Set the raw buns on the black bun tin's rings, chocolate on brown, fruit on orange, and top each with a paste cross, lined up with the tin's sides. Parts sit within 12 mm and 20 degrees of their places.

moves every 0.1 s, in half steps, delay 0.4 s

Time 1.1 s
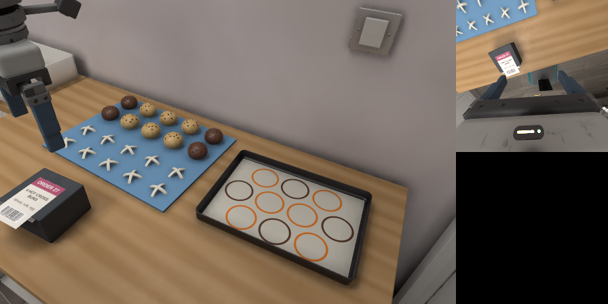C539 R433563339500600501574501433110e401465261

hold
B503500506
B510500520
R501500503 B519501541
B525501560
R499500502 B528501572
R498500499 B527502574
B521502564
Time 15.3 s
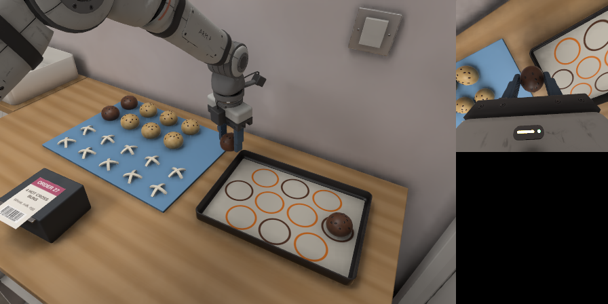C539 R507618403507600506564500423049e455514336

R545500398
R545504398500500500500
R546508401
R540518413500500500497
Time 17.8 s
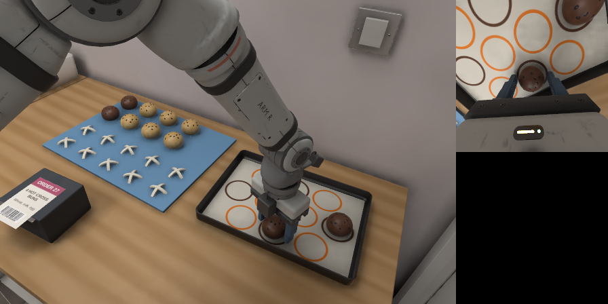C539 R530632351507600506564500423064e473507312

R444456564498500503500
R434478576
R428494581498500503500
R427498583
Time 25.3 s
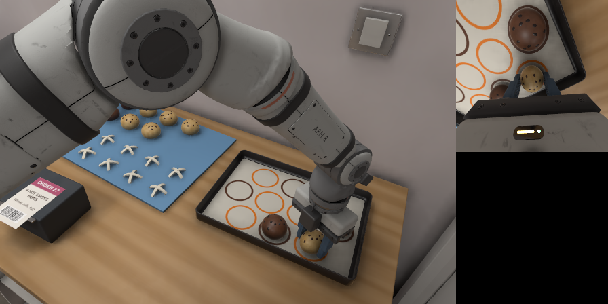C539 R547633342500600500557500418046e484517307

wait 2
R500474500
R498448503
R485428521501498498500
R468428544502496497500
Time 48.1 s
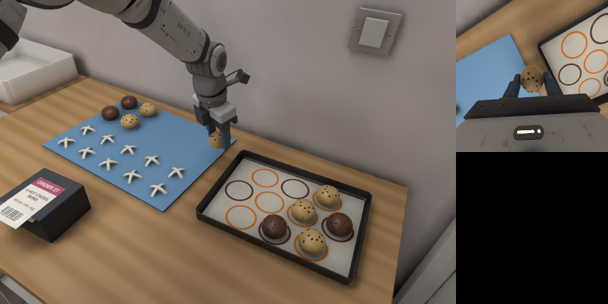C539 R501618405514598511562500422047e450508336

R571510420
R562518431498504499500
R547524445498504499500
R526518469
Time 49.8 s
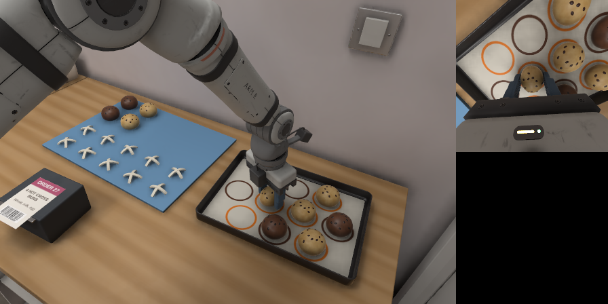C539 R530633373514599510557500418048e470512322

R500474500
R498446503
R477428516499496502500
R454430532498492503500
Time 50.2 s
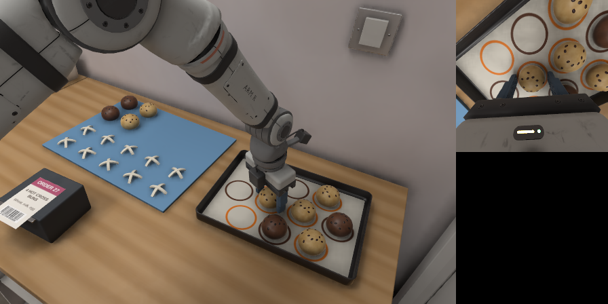C539 R529633372514599510557500418064e470513322

R431452552496488502500
R417476562496488502500
R409494566495488504500
R408498568497488505500
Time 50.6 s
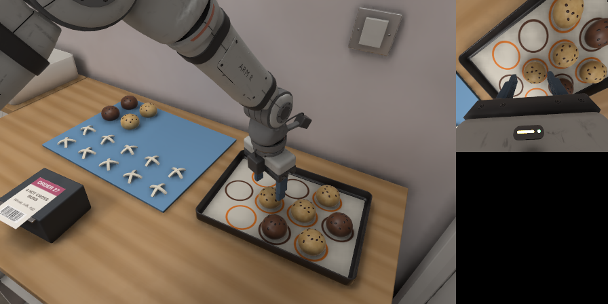C539 R527622374513599510559500419064e467507320

R408498568498488503500
R406498567498490503500
R408500568498490503500
R409502566498490503500
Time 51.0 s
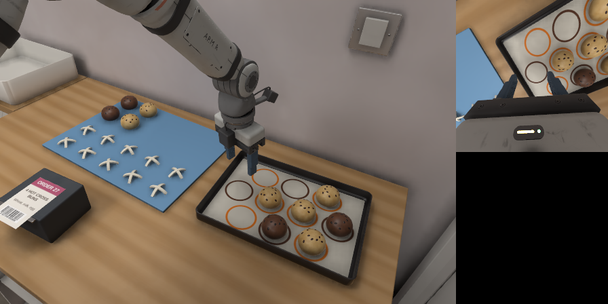C539 R509618387511599508565499424064e458503325

R409500566497488505500
R408500568497488505500
R408500568498488503500
R409500566498488503500
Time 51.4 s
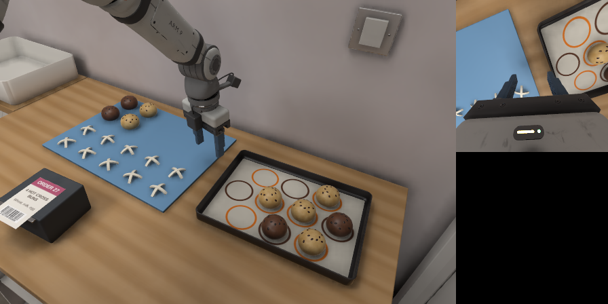C539 R490618401508599506571499430064e448504333

R407500565498488503500
R409500566498490503500
R408500568496490502500
R409500566498488503500
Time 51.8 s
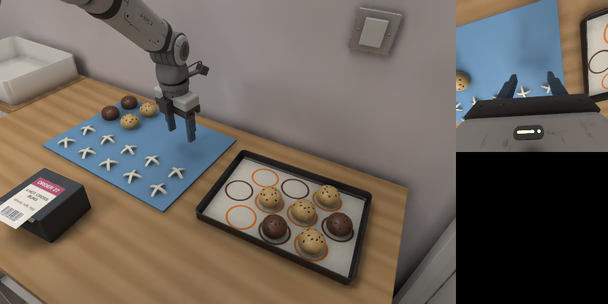C539 R471618416505600505577499436064e439507341

R409504566497488505500
R412508566497490505500
R422516558498492503500
R438520545499492502500
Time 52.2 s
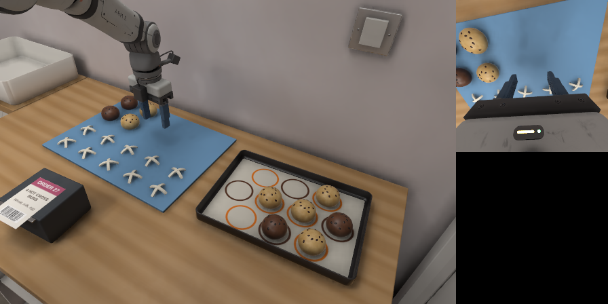C539 R452618430503600502582499442064e430514349

R464514524
hold
R500500500
hold
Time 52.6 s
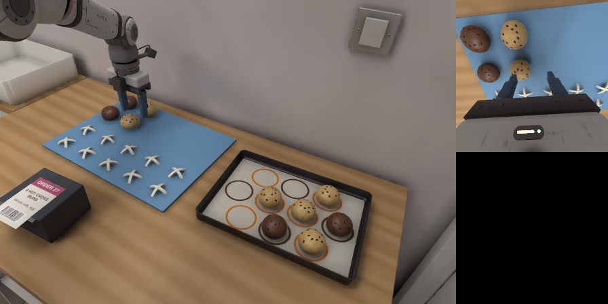C539 R434620442500600500586500448064e422525357

R500506500
R495532504
R488558507500500500497
R491558506
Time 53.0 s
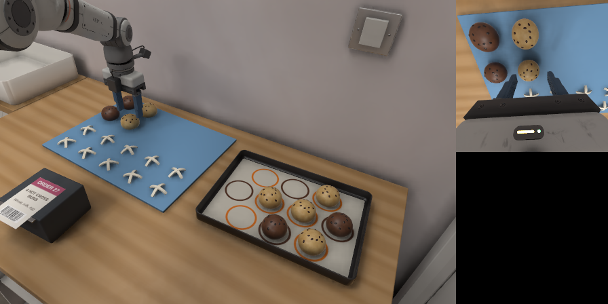C539 R431621444500600500586500450064e419529359

R496538502
R501514498
hold
R500500500500500500497
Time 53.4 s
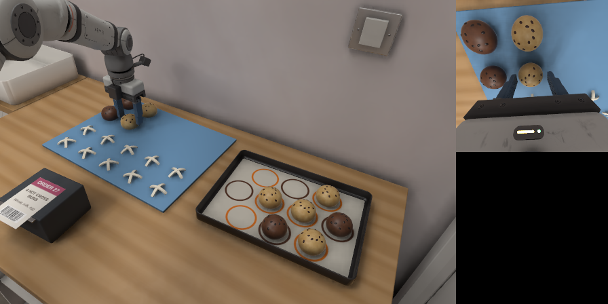C539 R430629446500600500586500450064e419534360

hold
R500500500500500500497
hold
R500498500500500500497
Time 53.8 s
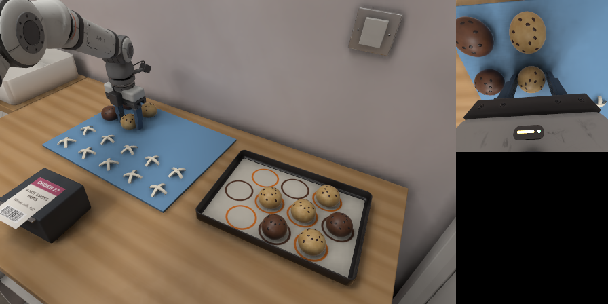C539 R430633446500600500586500450058e419537361

hold
hold
R500498500500500500497
hold
R498496499
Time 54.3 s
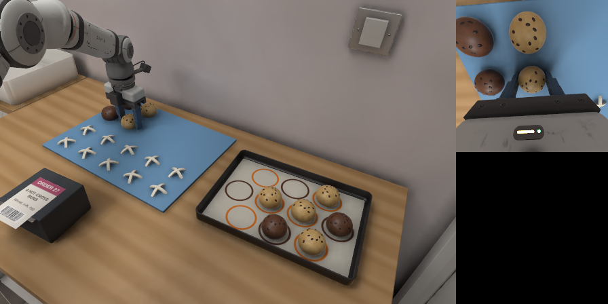C539 R430633446500600500586500450054e419537361

R498482499500500500497
R502462497
R515438486
R531428468500500500497
R552442446
R567470430
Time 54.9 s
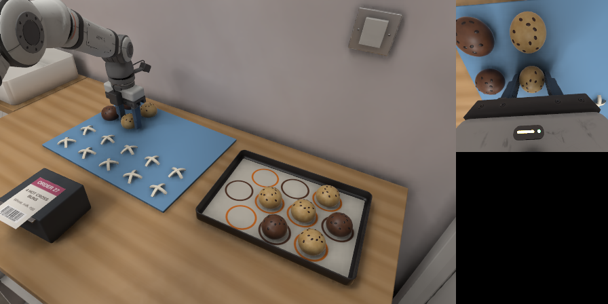C539 R430631446500600500586500450050e419536361

R576490421500500500497
R576498421
R577498419
R577498419
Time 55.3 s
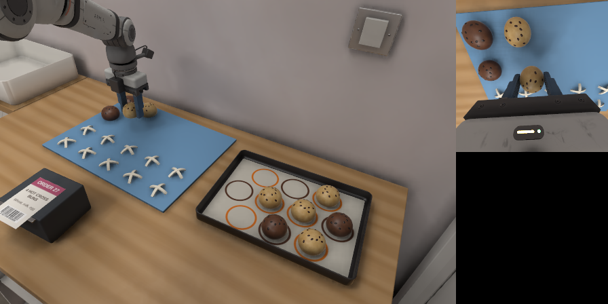C539 R436619439500600500586500450048e421523356

R577498419497500501497
R576498421
R576500421500500500500
R576498421
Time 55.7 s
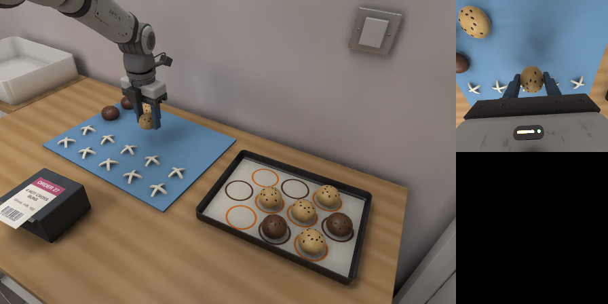C539 R452618423500600501586500450047e430511347

R576498421
R576498421
R577500419
R578498420
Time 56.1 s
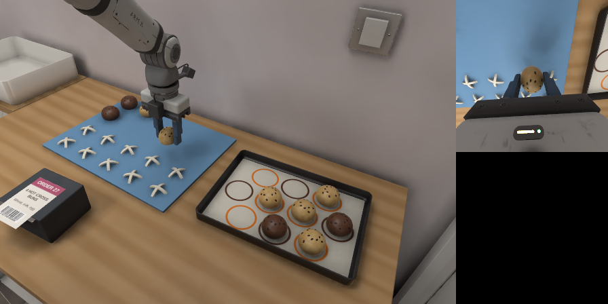C539 R468618406500600500586500450046e438504339

R576500421
R576500421
R576504421
R575510422
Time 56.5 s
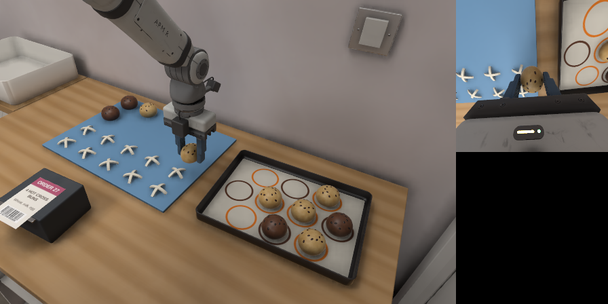C539 R484618390500600501586500450045e446499330

R565520433
R550524447
R527516470
hold
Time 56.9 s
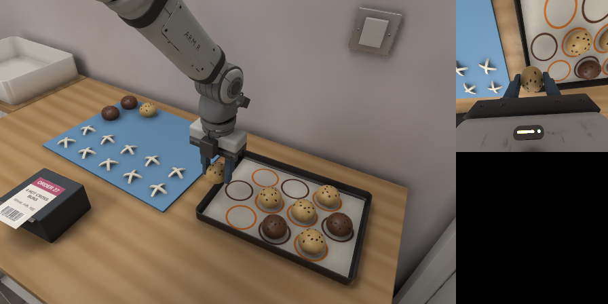C539 R500618373500600501586500450045e455497321

hold
hold
R507534493
R511564488
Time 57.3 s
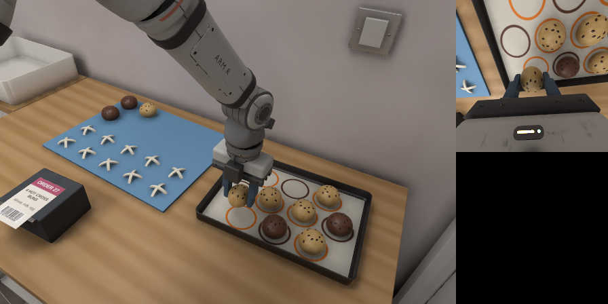C539 R510622362500600500586500450045e462499317

R510562490
R502534497500500500518
R498512499
hold
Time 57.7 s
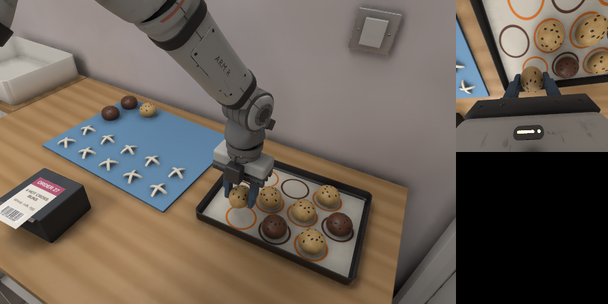C539 R511624362500600500586500450045e463500317

hold
hold
hold
hold
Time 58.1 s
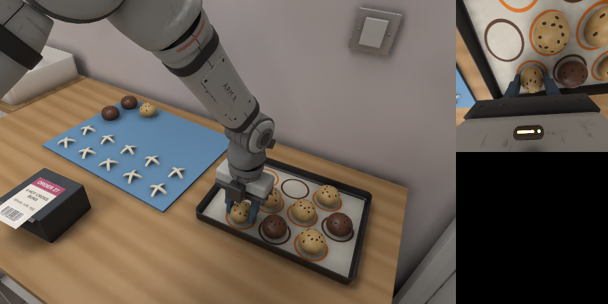C539 R512634360500600500586500450048e466506319

hold
R500474500
R498446503
R484428523504500498500
R467430548507500497500
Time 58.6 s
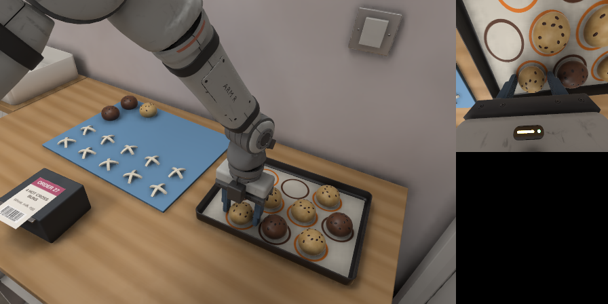C539 R512634360500600500586500450063e466506319

R452452571508500496500
R441476586508500496500
R434494593508500496500
R435498596508500496500
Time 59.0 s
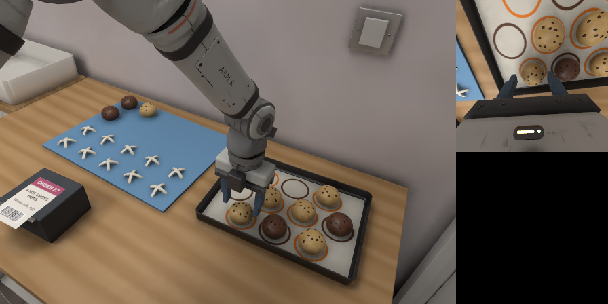C539 R511625362501600501586500449063e462500317

R433500595508500496500
R433500595508500496500
R435500596508500496500
R436500594508500496500
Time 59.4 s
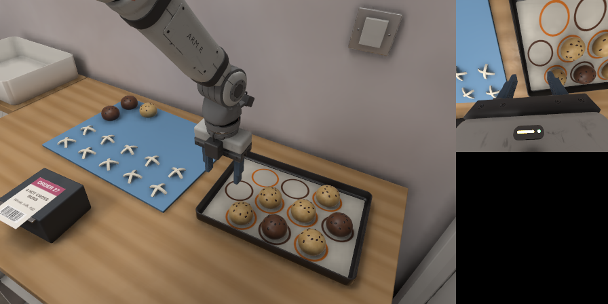C539 R499618379504600507586500449063e453497322

R434500593509500497500
R434498593509500497500
R434498593508500496500
R435500596509500494500
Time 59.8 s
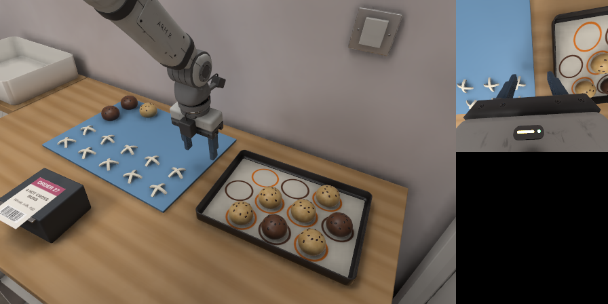C539 R485618399507599512586500449063e445500331

R435500596511498495500
R433498595509498497500
R434498593508500496500
R434500593508500496500
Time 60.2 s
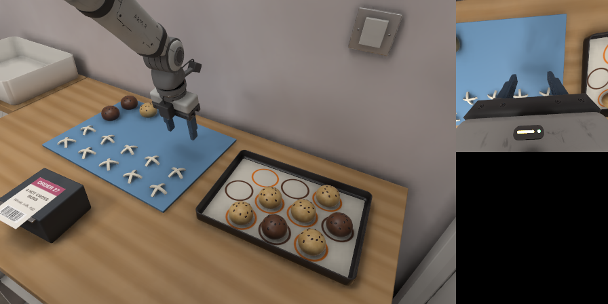C539 R472618418510598517586500449063e437505340

R436504594509500494500
R437506593509500497500
R442514582509500497500
R454516563507500497500
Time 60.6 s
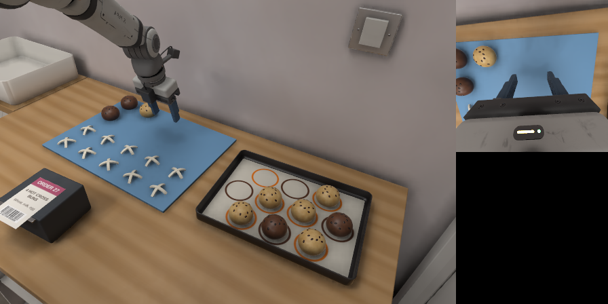C539 R458618438513596523586500450063e429513349

R475512536
hold
hold
hold
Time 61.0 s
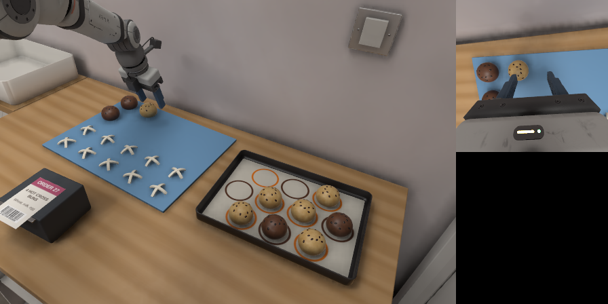C539 R445619457516595528586500449063e422526357

R494530505
R489558509500500500497
R490560508
R498536503
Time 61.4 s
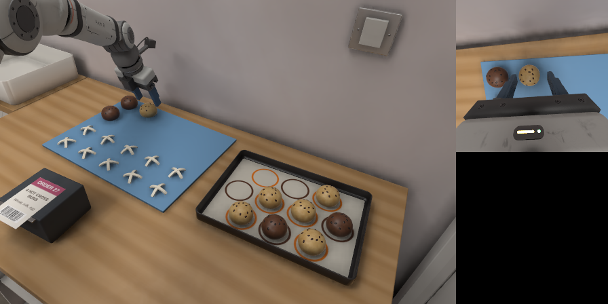C539 R442621462517594529586500449063e420531359

R501514498501500498497
hold
R500500500500500500497
R500498500
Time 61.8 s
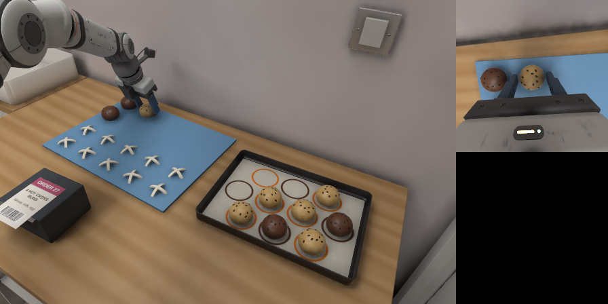C539 R440630463517594529586500449060e419538362

R500498500500500500497
hold
R500496500
R501480498500500500497
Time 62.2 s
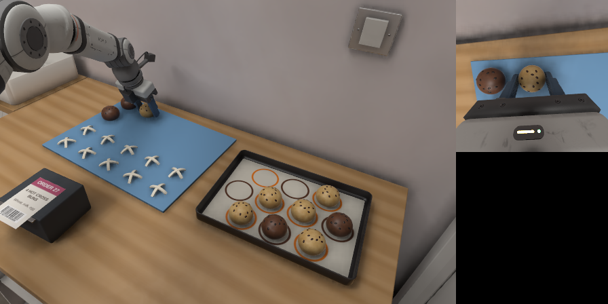C539 R440631463518594529586500449055e419539362

R502460497
R518438484
R541430468500500500497
R568448447
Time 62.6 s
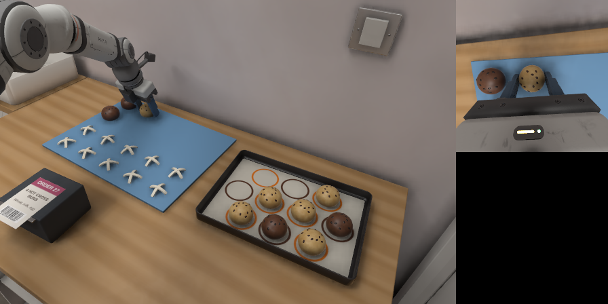C539 R440631463517594529586500449053e419539362

R581474434
R589494430500500500497
R592498429
R591498427
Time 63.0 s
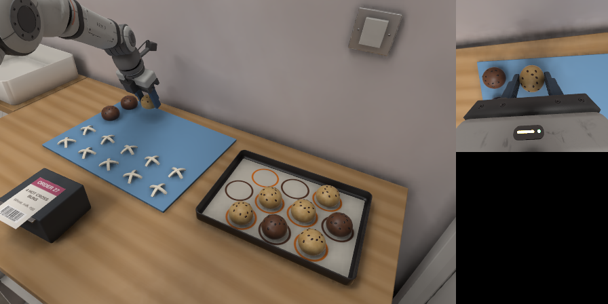C539 R445621460518594529586500449051e421529359

R591498427499500502500
R590498428499500502497
R590500428
R590498428
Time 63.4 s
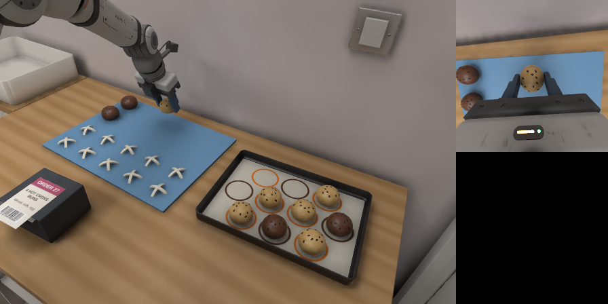C539 R462618446518594530586500450049e430517351

R590498428
R590498428
R590500428500500500497
R590500428
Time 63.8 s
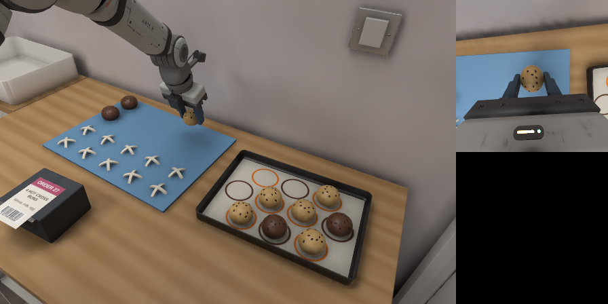C539 R481618431517594530586501450048e440511343

R592500429
R590504428
R586508430
R576516438
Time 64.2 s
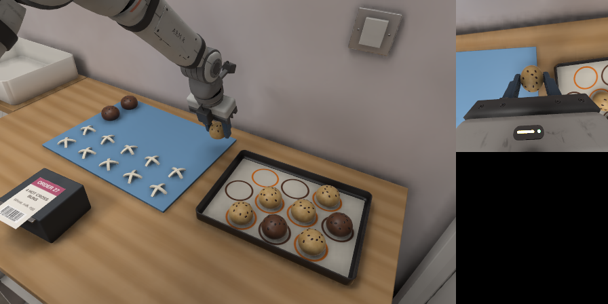C539 R500617416517594530586501450047e450508335

R561520452
R535516473
hold
hold
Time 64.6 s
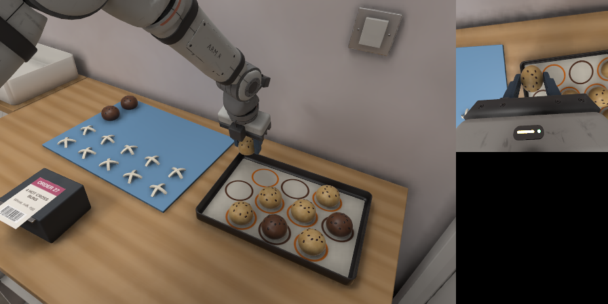C539 R519618401517594530586501450046e460508328

hold
hold
hold
hold
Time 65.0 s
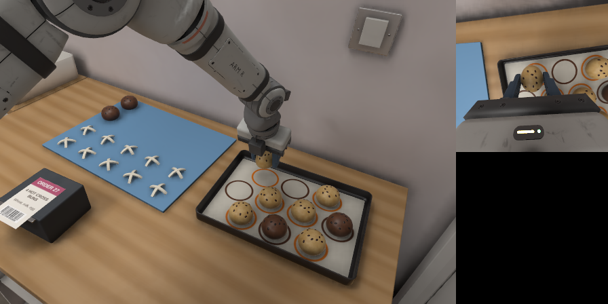C539 R527622395517594530586501450046e466510325

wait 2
R505532493
R511560488
R510562490
R505536496500500500518
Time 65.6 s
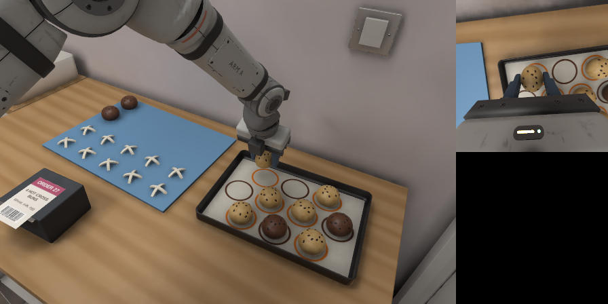C539 R527621395517594530586500450046e465510325

hold
R498502499
hold
hold
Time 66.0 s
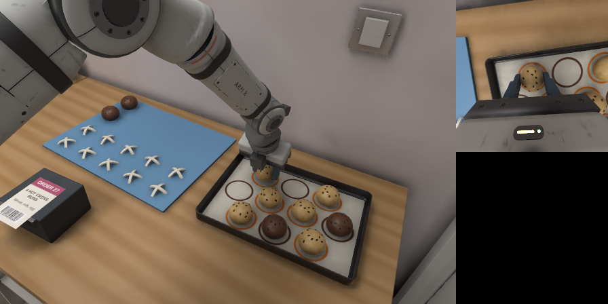C539 R529632393517594530586500450046e468516327

hold
hold
hold
R500474500
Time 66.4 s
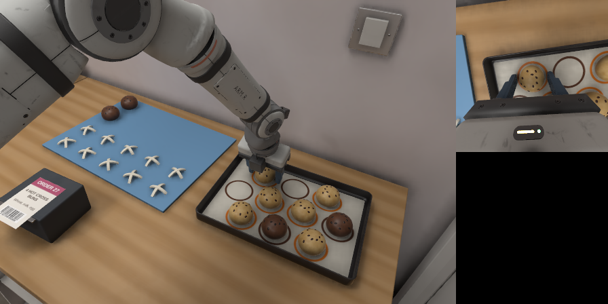C539 R529632393517594530586500450064e469517327

R496448502
R475430512
R450434527497500501500
R426454541494500501500
R410478550
R402494552496500502500
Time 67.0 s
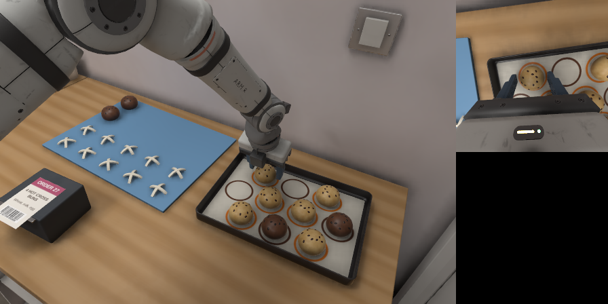C539 R528627394517594530586500450064e467514326

R401498553496500502500
R402500555496500502500
R402500555498500503500
R404500553498500503500
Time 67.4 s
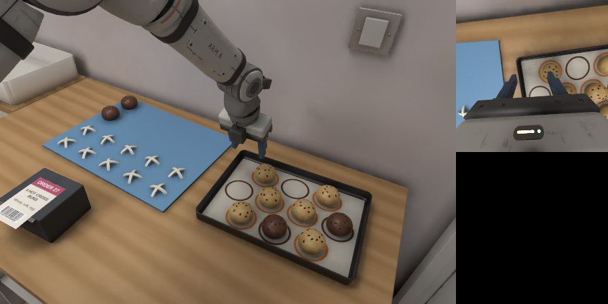C539 R515618401516595527586500450064e458506328

R402500552496500502500
R401500553496500502500
R401500553496500502500
R404500553498500503500
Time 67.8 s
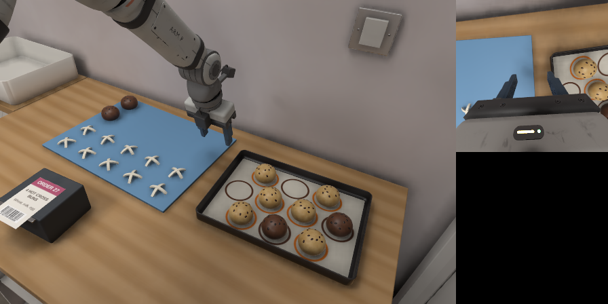C539 R494618412515596525586500449064e448505335

R404500553498498503500
R404500553496498502500
R401500553496500502500
R401500553
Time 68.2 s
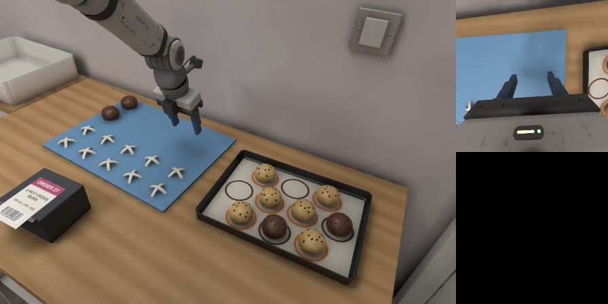C539 R473618423514597522586499449064e437507341

R404500553498500503500
R404500553496500502500
R404502553496500502500
R401504553496500502500
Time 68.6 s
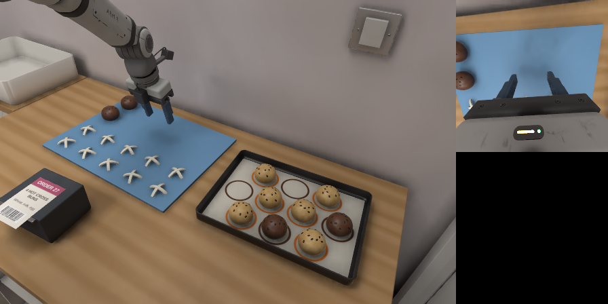C539 R453618435512597520586500450064e427511348

R405506551498500503500
R416514545498500503500
R434518537
R464514521
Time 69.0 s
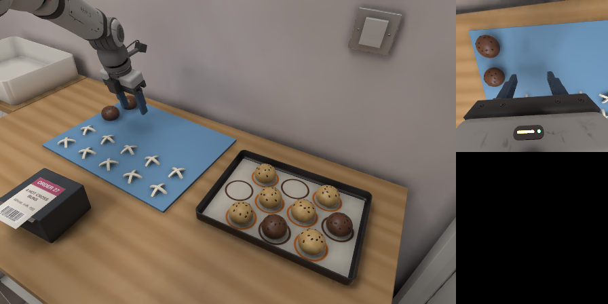C539 R433618446511598517586499449064e417518354

R487504508
R500498500
hold
hold
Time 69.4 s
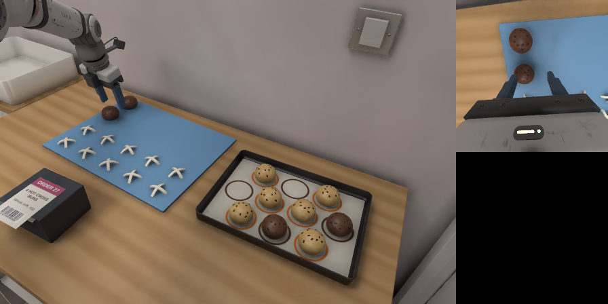C539 R415620455509598515586500449064e408530360

hold
R503498499
hold
hold
